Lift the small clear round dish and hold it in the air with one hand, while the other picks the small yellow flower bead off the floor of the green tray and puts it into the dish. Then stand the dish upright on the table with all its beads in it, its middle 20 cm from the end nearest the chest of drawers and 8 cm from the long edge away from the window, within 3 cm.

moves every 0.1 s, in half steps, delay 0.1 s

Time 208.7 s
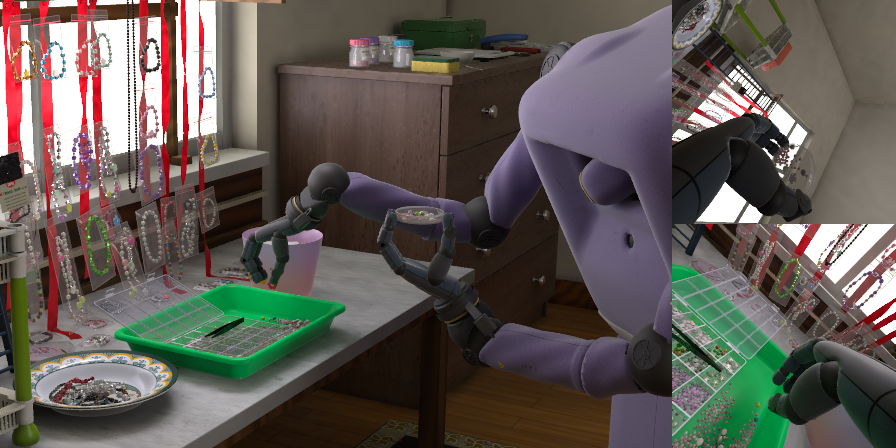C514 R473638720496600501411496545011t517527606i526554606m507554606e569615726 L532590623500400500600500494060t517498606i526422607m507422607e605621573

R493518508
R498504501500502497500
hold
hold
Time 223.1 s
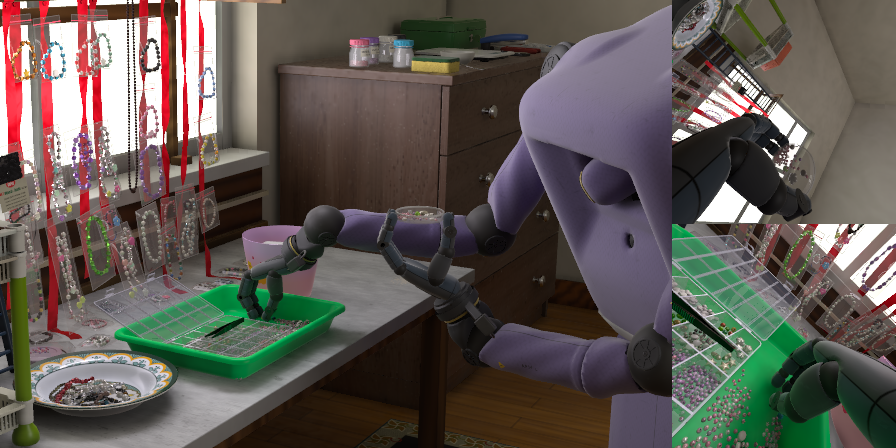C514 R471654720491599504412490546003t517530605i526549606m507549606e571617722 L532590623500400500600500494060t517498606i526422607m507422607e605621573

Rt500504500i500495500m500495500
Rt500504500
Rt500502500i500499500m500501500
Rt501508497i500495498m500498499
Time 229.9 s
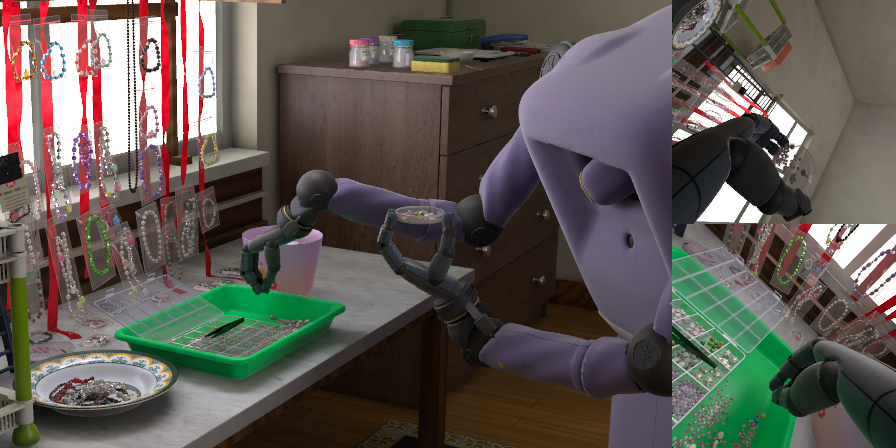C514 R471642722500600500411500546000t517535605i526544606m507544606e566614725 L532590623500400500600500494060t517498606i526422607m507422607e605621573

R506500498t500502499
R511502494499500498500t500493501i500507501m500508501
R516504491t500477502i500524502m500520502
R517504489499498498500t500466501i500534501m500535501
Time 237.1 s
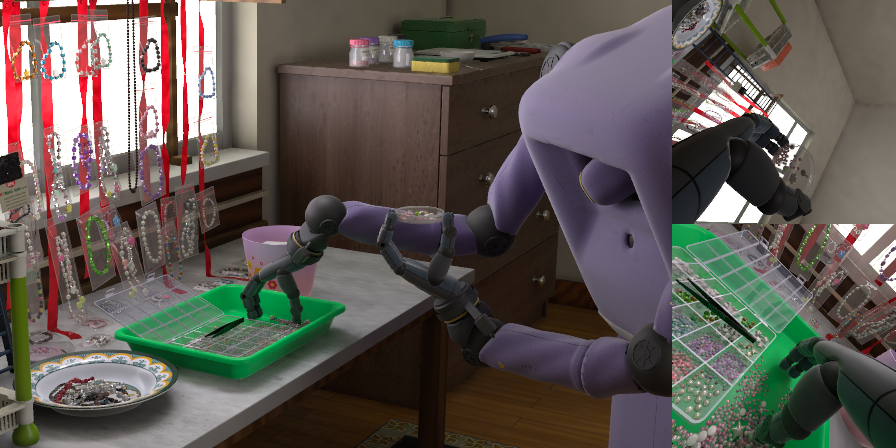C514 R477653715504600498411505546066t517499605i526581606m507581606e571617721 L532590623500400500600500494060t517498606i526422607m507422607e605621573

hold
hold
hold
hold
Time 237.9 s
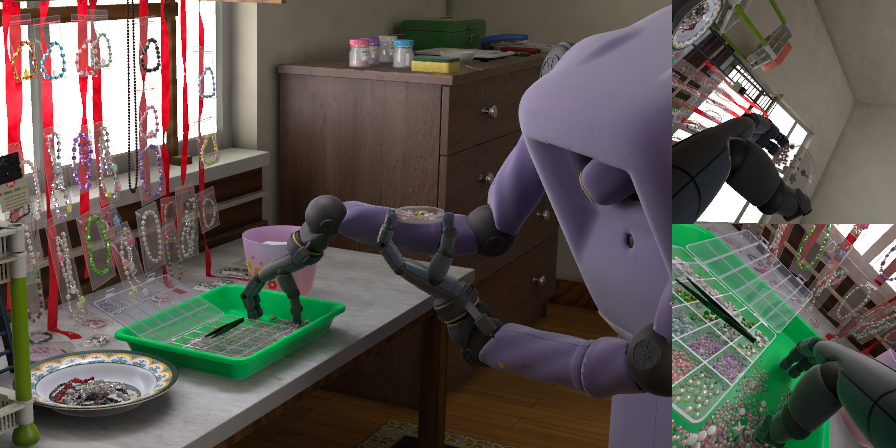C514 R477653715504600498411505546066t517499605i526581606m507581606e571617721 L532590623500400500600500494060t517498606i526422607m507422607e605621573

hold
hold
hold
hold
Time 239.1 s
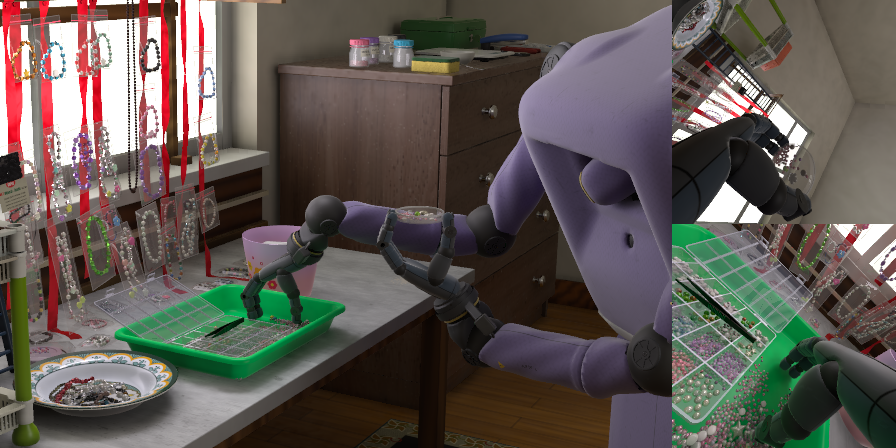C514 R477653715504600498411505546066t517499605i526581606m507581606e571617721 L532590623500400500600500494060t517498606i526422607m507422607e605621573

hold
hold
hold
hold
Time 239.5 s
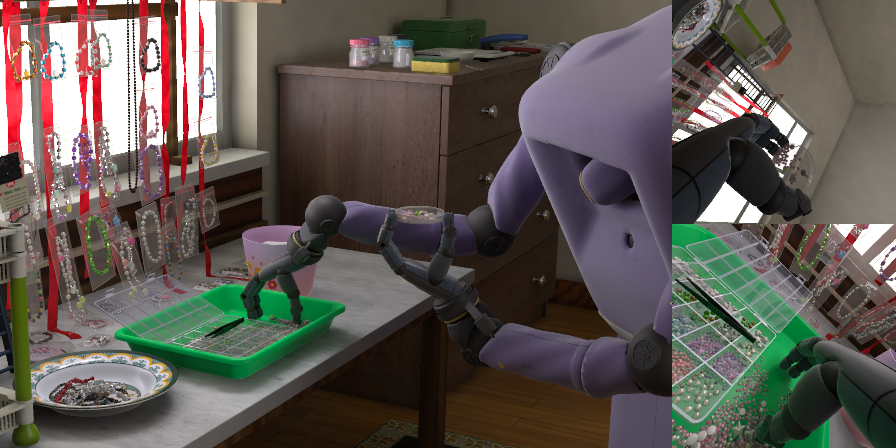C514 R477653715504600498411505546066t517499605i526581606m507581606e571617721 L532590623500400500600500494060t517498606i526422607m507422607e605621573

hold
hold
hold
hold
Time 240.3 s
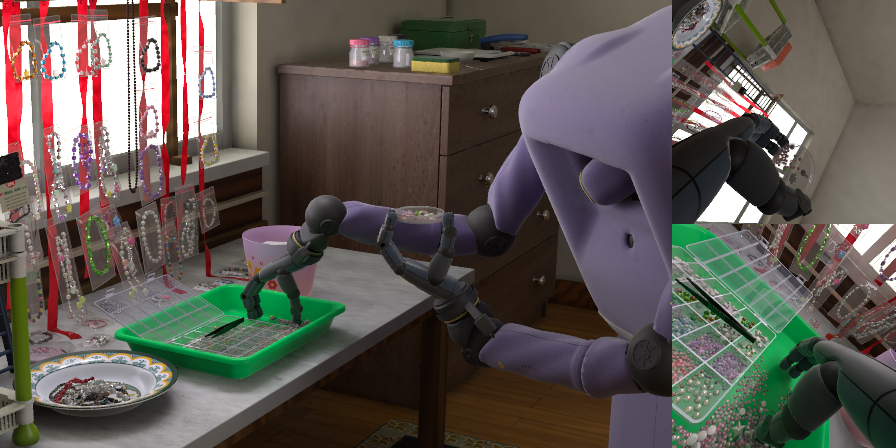C514 R477653715504600498411505546066t517499605i526581606m507581606e571617721 L532590623500400500600500494060t517498606i526422607m507422607e605621573

hold
hold
hold
hold
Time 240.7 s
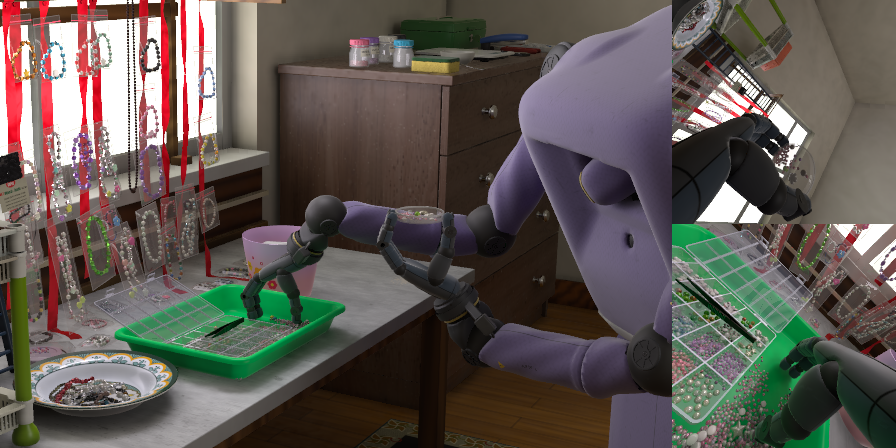C514 R477653715504600498411505546066t517499605i526581606m507581606e571617721 L532590623500400500600500494060t517498606i526422607m507422607e605621573

hold
hold
hold
hold
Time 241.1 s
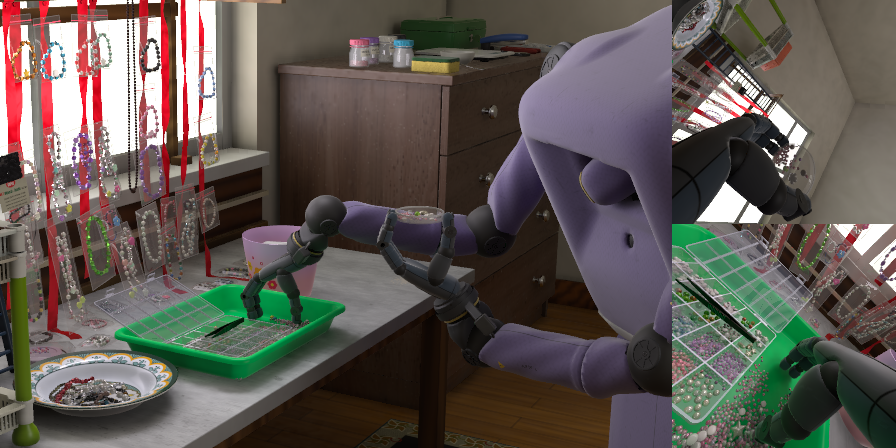C514 R477653715504600498411505546066t517499605i526581606m507581606e571617721 L532590623500400500600500494060t517498606i526422607m507422607e605621573

hold
hold
hold
hold
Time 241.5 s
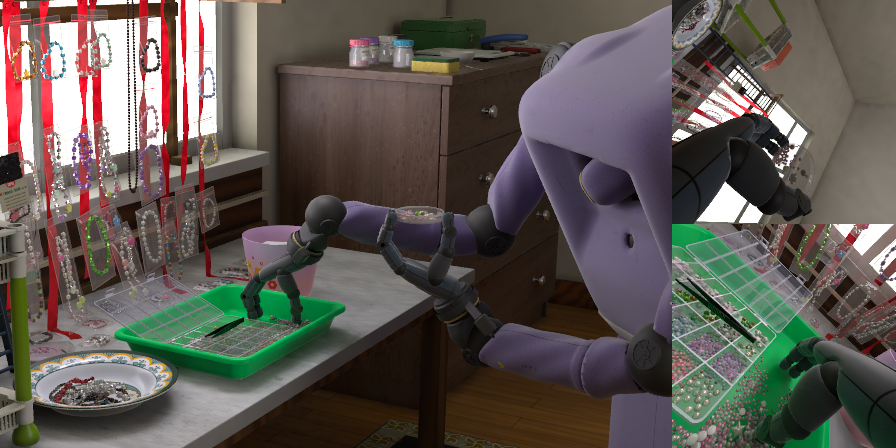C514 R477653715504600498411505546066t517499605i526581606m507581606e571617721 L532590623500400500600500494060t517498606i526422607m507422607e605621573

hold
hold
hold
hold
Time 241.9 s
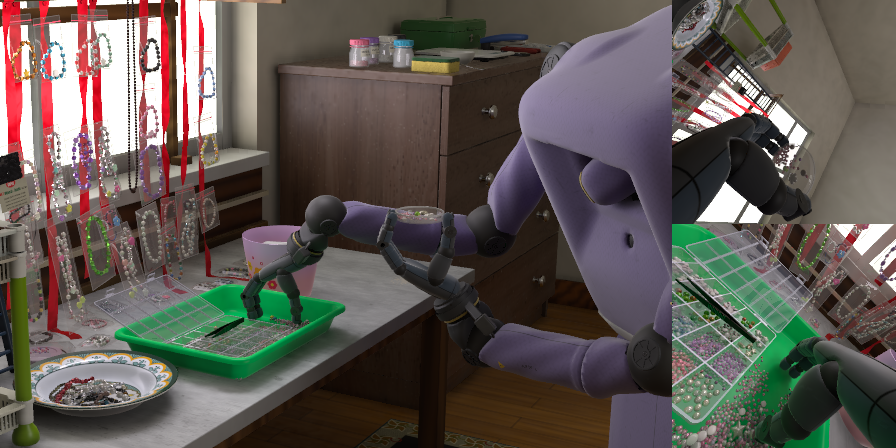C514 R477653715504600498411505546066t517499605i526581606m507581606e571617721 L532590623500400500600500494060t517498606i526422607m507422607e605621573

hold
hold
hold
hold
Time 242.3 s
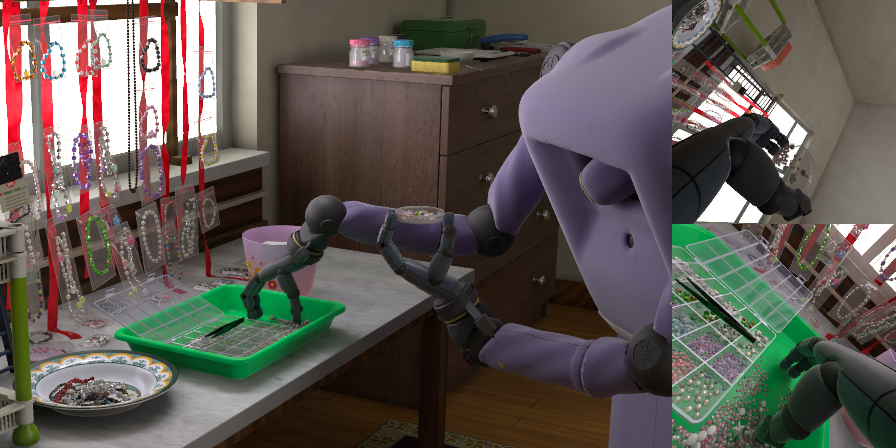C514 R477653715504600498411505546066t517499605i526581606m507581606e571617721 L532590623500400500600500494060t517498606i526422607m507422607e605621573

hold
hold
hold
hold
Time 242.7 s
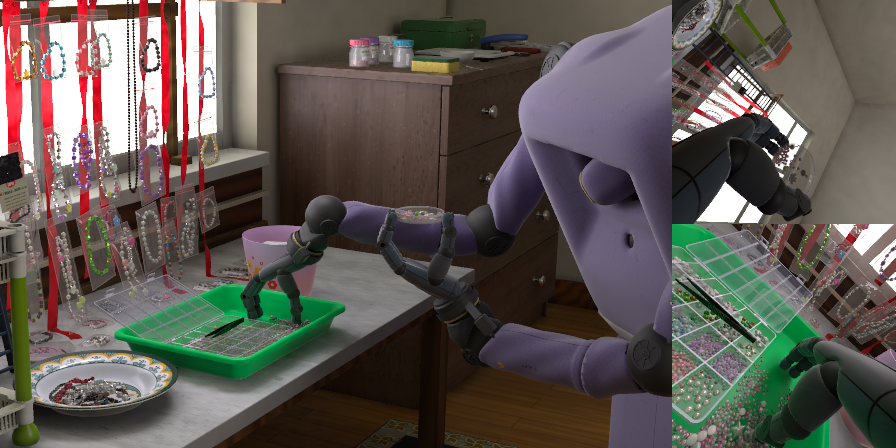C514 R477653715504600498411505546066t517499605i526581606m507581606e571617721 L532590623500400500600500494060t517498606i526422607m507422607e605621573

hold
hold
hold
hold
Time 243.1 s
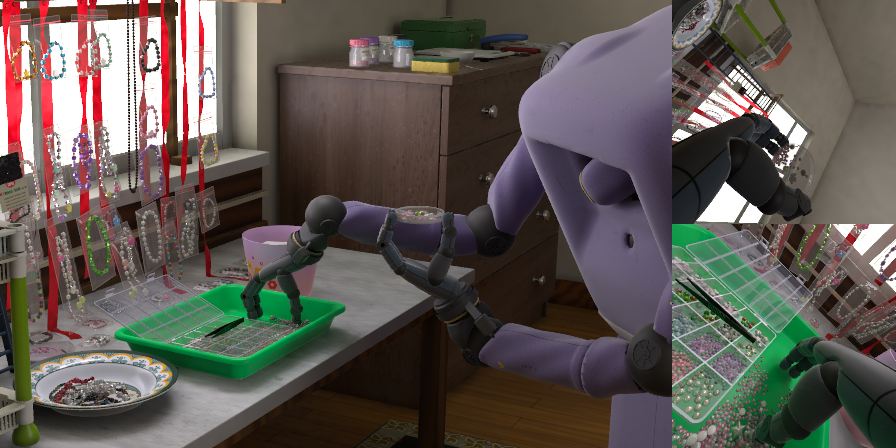C514 R477653715504600498411505546066t517499605i526581606m507581606e571617721 L532590623500400500600500494060t517498606i526422607m507422607e605621573

hold
hold
hold
hold
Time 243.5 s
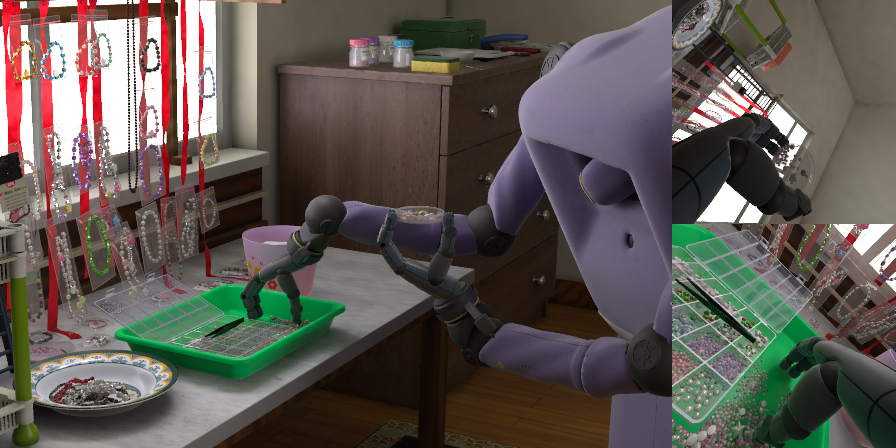C514 R477653715504600498411505546066t517499605i526581606m507581606e571617721 L532590623500400500600500494060t517498606i526422607m507422607e605621573

hold
hold
hold
hold
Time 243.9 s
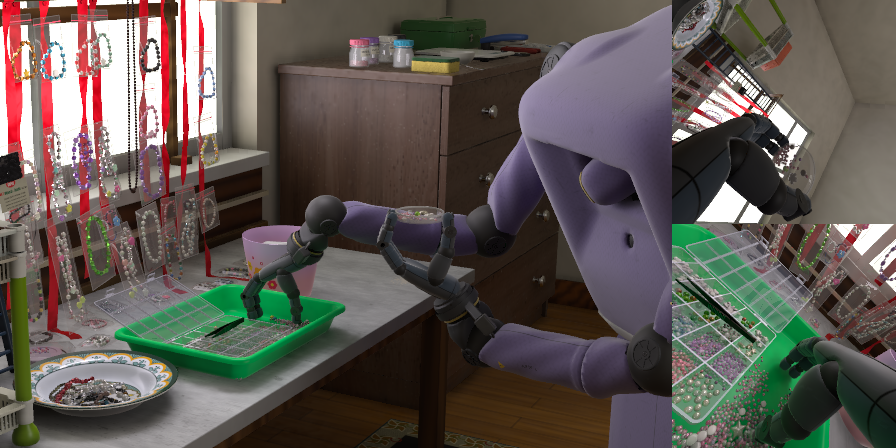C514 R477653715504600498411505546066t517499605i526581606m507581606e571617721 L532590623500400500600500494060t517498606i526422607m507422607e605621573

hold
hold
hold
hold
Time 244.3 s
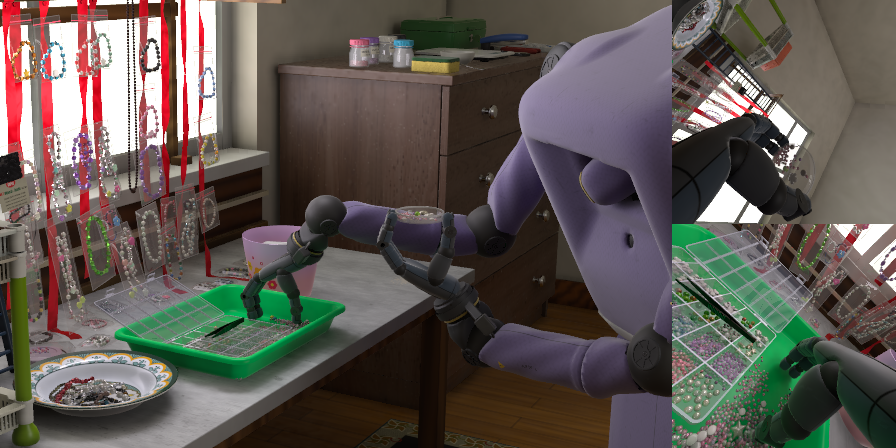C514 R477653715504600498411505546066t517499605i526581606m507581606e571617721 L532590623500400500600500494060t517498606i526422607m507422607e605621573

hold
hold
hold
R504496499
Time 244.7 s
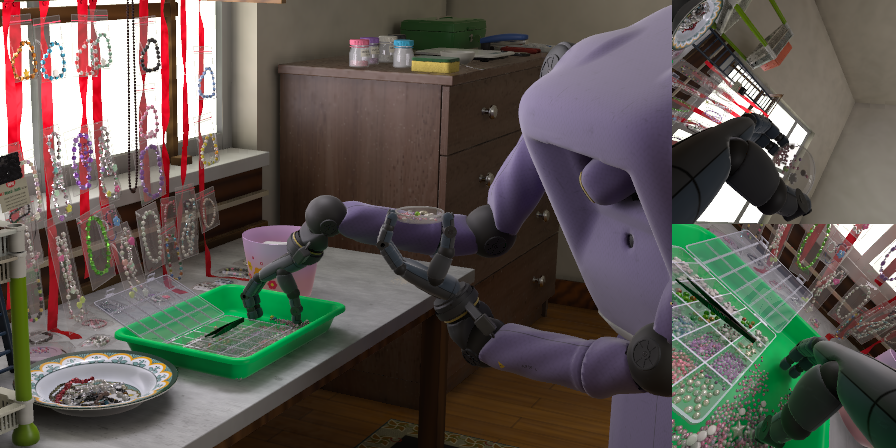C514 R477653715504600498411505546066t517499605i526581606m507581606e571617721 L532590623500400500600500494060t517498606i526422607m507422607e605621573

R508494501
R515492503
R518492504
R518494504
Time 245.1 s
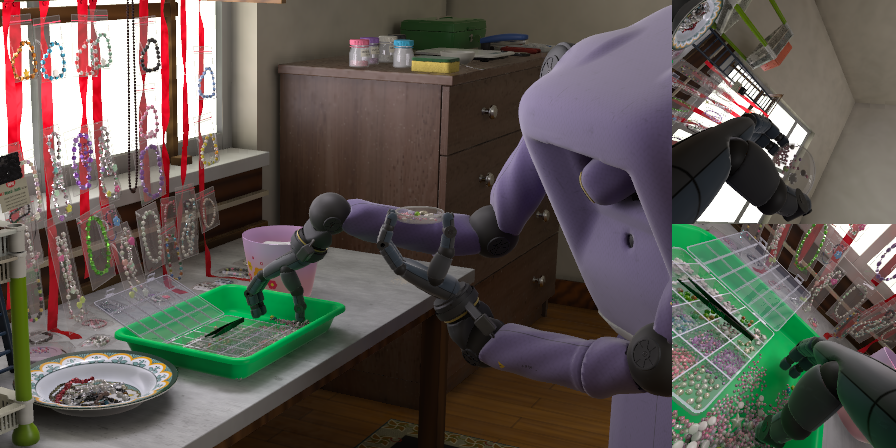C514 R479652715504600498411505546066t517499605i526581606m507581606e572617722 L532590623500400500600500494060t517498606i526422607m507422607e605621573

R519498505
R516500505
R510502503500502500500
R506502501
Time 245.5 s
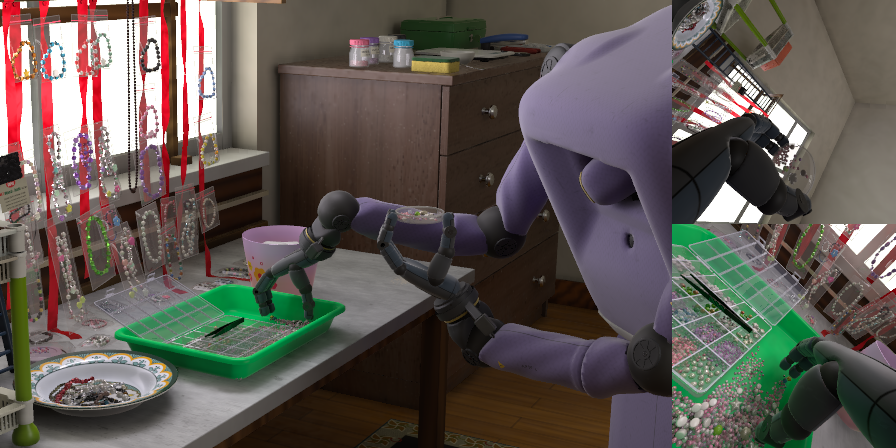C514 R483652716504600497411505546066t517499605i526581606m507581606e576618723 L532590623500400500600500494060t517498606i526422607m507422607e605621573

hold
hold
hold
hold
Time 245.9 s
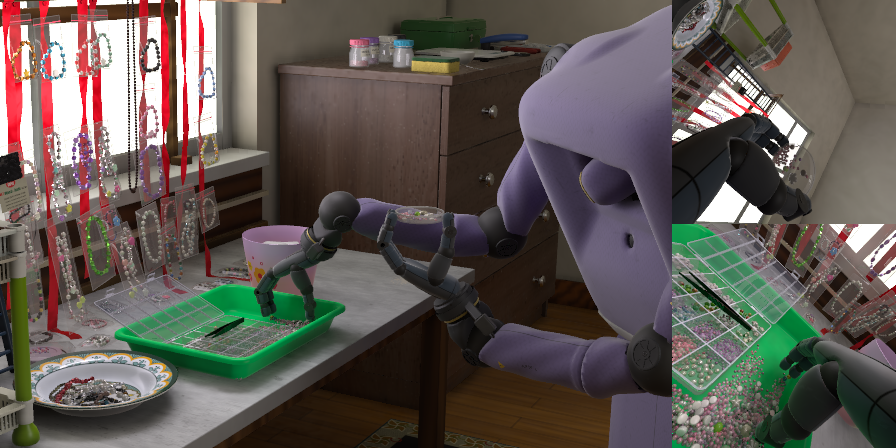C514 R483652716505600497412505547066t517499605i526581606m507581606e576618723 L532590623500400500600500494060t517498606i526422607m507422607e605621573

hold
hold
hold
hold
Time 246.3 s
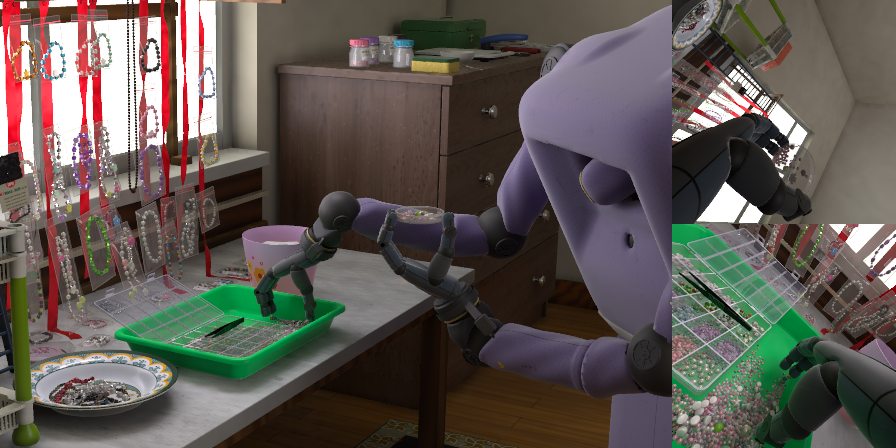C514 R483652716505600497412505547066t517499605i526581606m507581606e576618723 L532590623500400500600500494060t517498606i526422607m507422607e605621573

hold
hold
hold
hold
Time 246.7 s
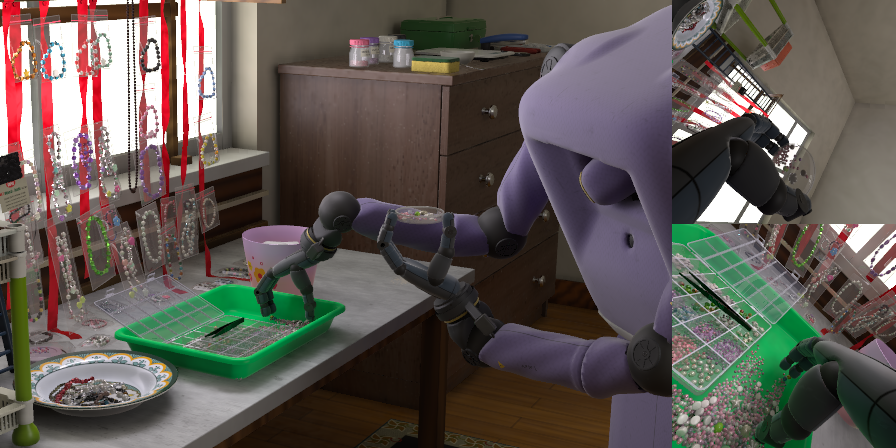C514 R483652716505600497412505547066t517499605i526581606m507581606e576618723 L532590623500400500600500494060t517498606i526422607m507422607e605621573

hold
hold
hold
hold
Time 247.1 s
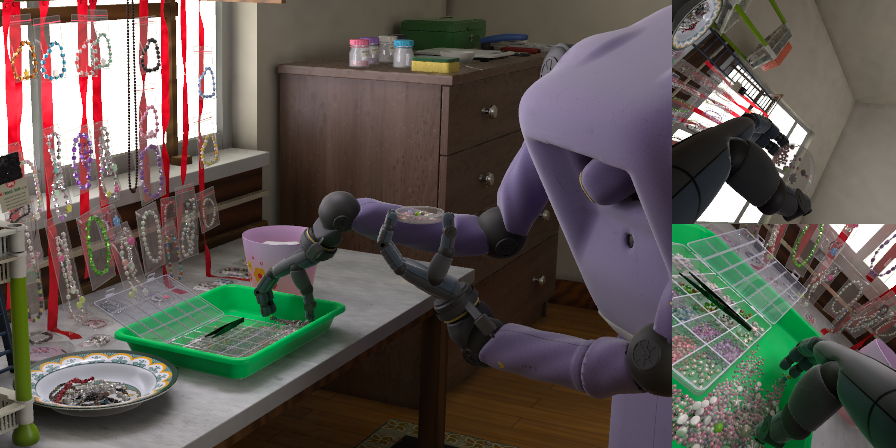C514 R483652716505600497412505547066t517499605i526581606m507581606e576618723 L532590623500400500600500494060t517498606i526422607m507422607e605621573

hold
hold
hold
hold
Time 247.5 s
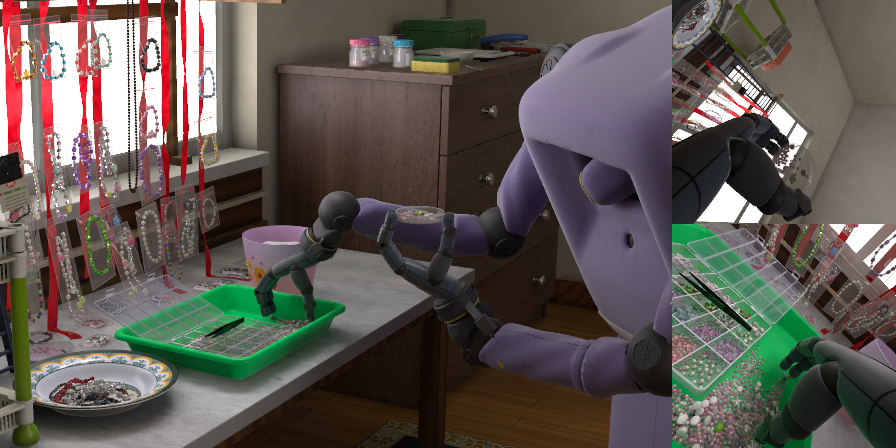C514 R483652716505600497412505547066t517499605i526581606m507581606e576618723 L532590623500400500600500494060t517498606i526422607m507422607e605621573

hold
hold
hold
hold
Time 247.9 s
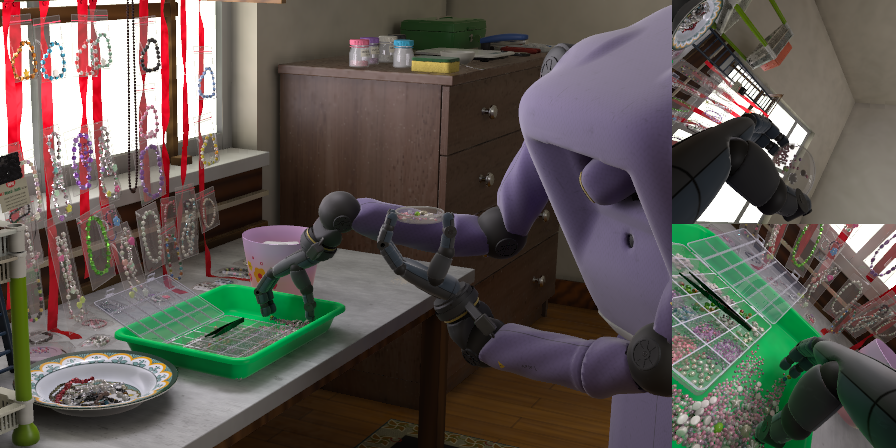C514 R483652716505600497412505547066t517499605i526581606m507581606e576618723 L532590623500400500600500494060t517498606i526422607m507422607e605621573

hold
hold
hold
hold
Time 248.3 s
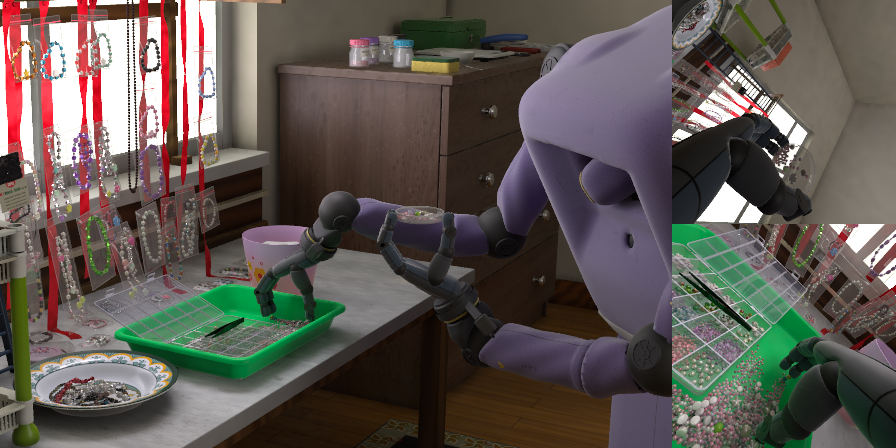C514 R483652716505600497412505547066t517499605i526581606m507581606e576618723 L532590623500400500600500494060t517498606i526422607m507422607e605621573

hold
hold
R502502499
R502506499500498500500
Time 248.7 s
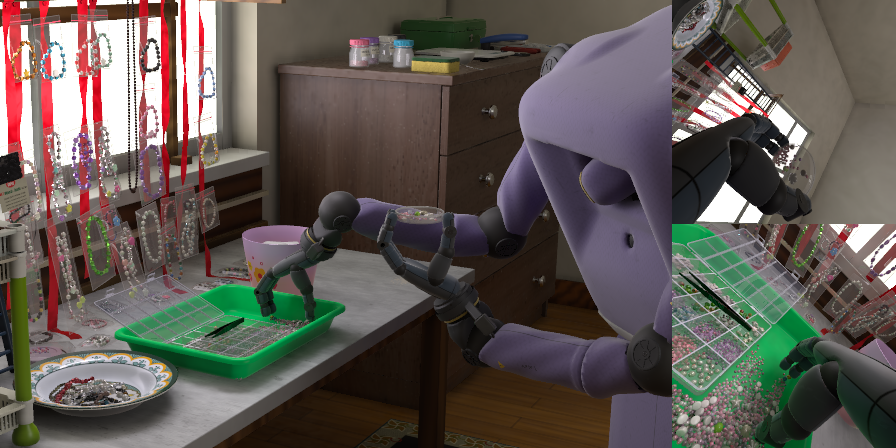C514 R483652716505600497412505547066t517499605i526581606m507581606e576618723 L532590623500400500600500494060t517498606i526422607m507422607e605621573

R502506499
R501506502
hold
R503504500
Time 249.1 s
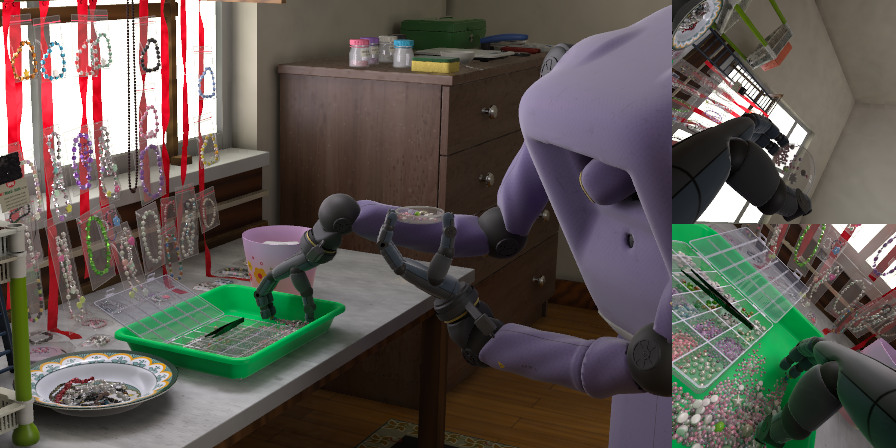C514 R483653716505600497411505546066t517499605i526581606m507581606e576618723 L532590623500400500600500494060t517498606i526422607m507422607e605621573

hold
R502502499
hold
hold
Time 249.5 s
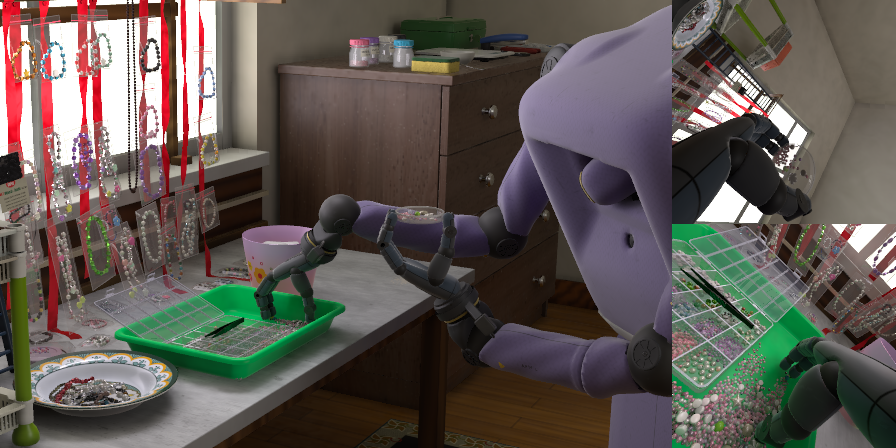C514 R483653716505600498411505546066t517499605i526581606m507581606e576618723 L532590623500400500600500494060t517498606i526422607m507422607e605621573

hold
hold
Rm500499501
hold
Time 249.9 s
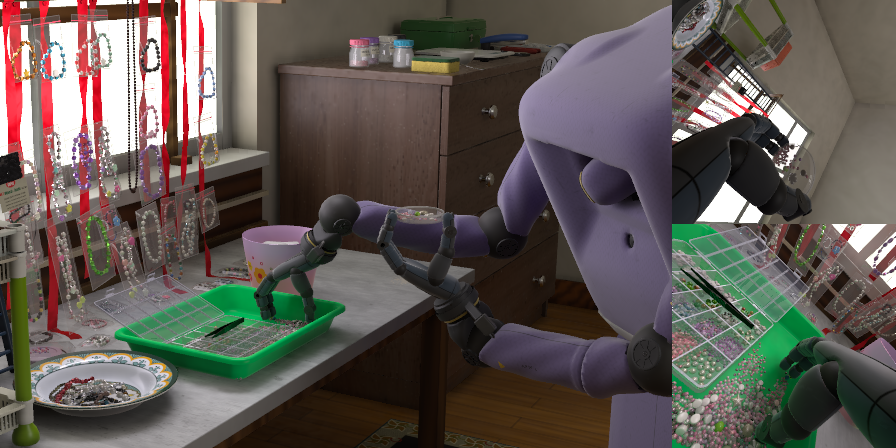C514 R483653716505600498411505546066t517499605i526581606m507581606e576618723 L532590623500400500600500494060t517498606i526422607m507422607e605621573

hold
hold
hold
hold
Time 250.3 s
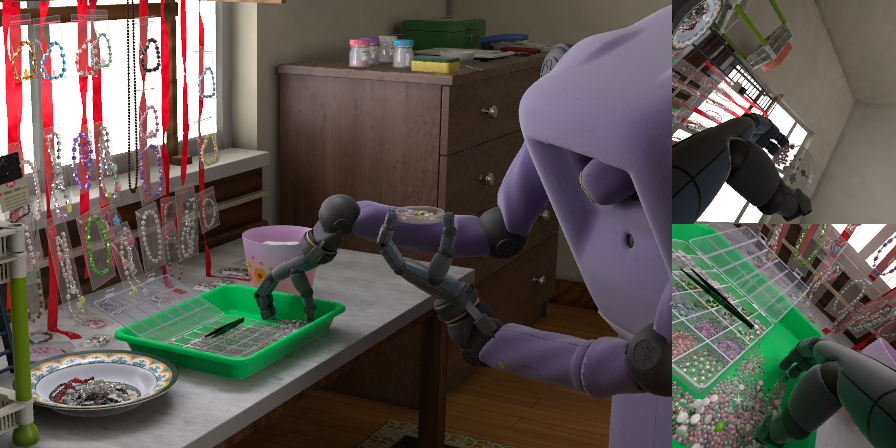C514 R483653716504600498411505546066t517499605i526581607m507581607e576618723 L532590623500400500600500494060t517498606i526422607m507422607e605621573

hold
hold
hold
hold
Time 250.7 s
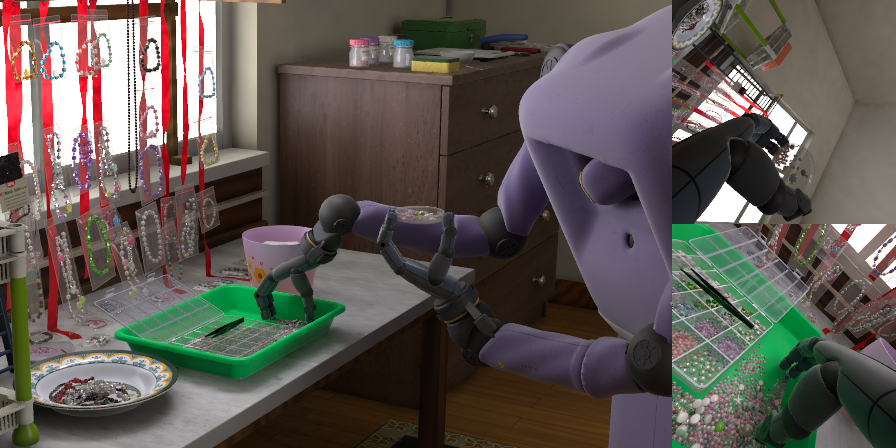C514 R483653716504600498411505546066t517499605i526581607m507581607e576618723 L532590623500400500600500494060t517498606i526422607m507422607e605621573

hold
hold
hold
hold
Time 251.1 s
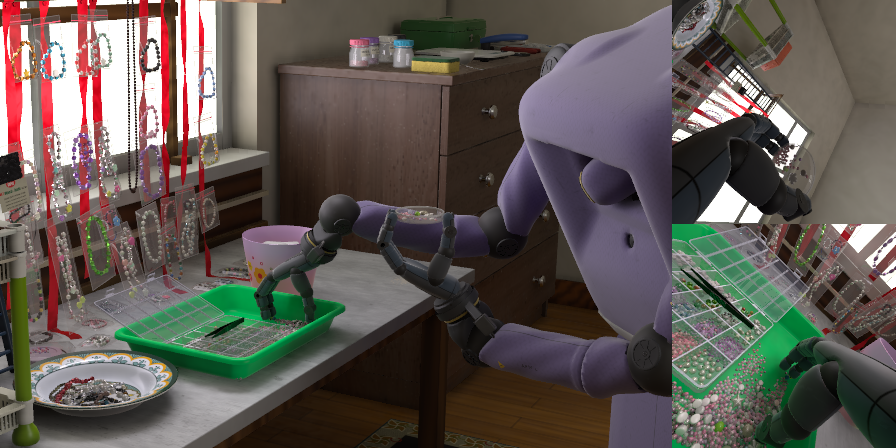C514 R483653716504600498411505546066t517499605i526581607m507581607e576618723 L532590623500400500600500494060t517498606i526422607m507422607e605621573

hold
hold
hold
hold
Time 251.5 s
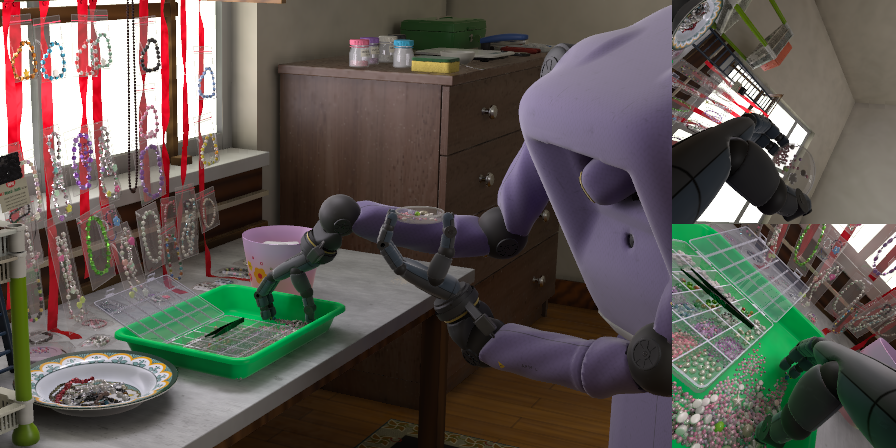C514 R483653716504600498411505546066t517499605i526581607m507581607e576618723 L532590623500400500600500494060t517498606i526422607m507422607e605621573

hold
hold
hold
hold
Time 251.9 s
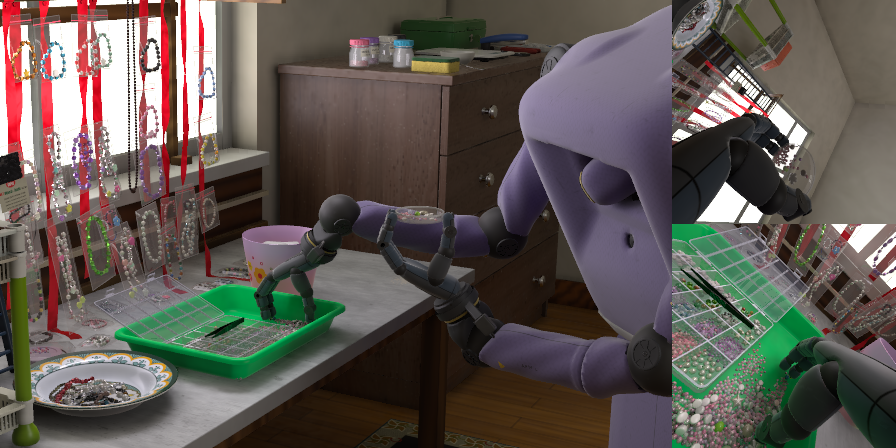C514 R483653716504600498411505546066t517499605i526581607m507581607e576618723 L532590623500400500600500494060t517498606i526422607m507422607e605621573

hold
hold
hold
hold
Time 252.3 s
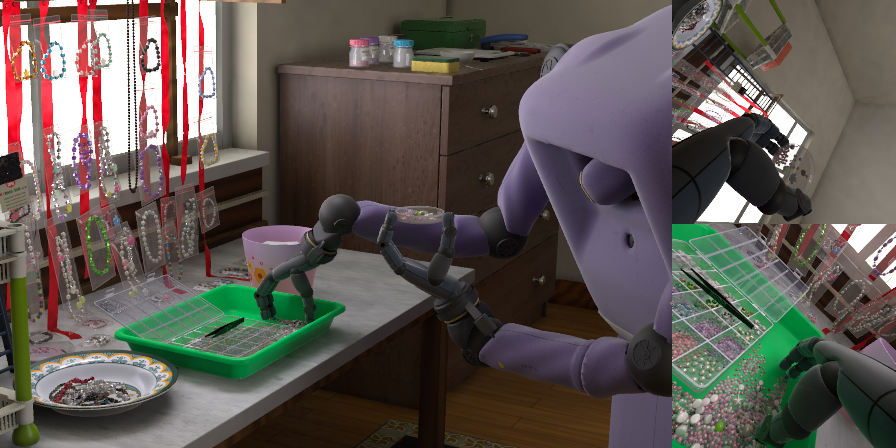C514 R483653716504600498411505546066t517499605i526581607m507581607e576618723 L532590623500400500600500494060t517498606i526422607m507422607e605621573

hold
hold
hold
hold
